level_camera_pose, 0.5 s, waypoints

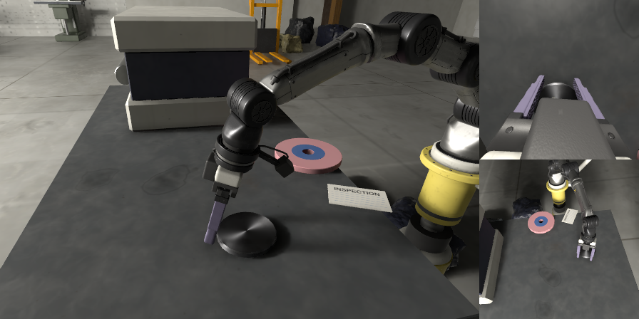R -37 367 414, -24 97 3, 14 0 99, 60. Camera 1239, 1 49 87, 100 -2 0
R491592353476597503514500599060

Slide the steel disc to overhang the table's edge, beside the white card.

R502592352476597503513500599060
